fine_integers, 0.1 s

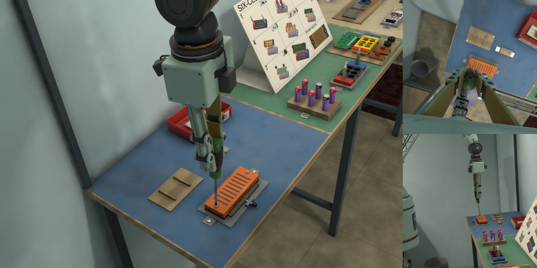R 603 113 191, -2 -2 -100, 22 -98 2, 30. Base. Camera 186 601 771, 52 -58 -63, -78 -61 -8
60340,11271,19128,31042,3433,-397,3002,0,0,0

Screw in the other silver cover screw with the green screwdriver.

60414,11501,18928,31190,-2414,-405,0,2,-7,2
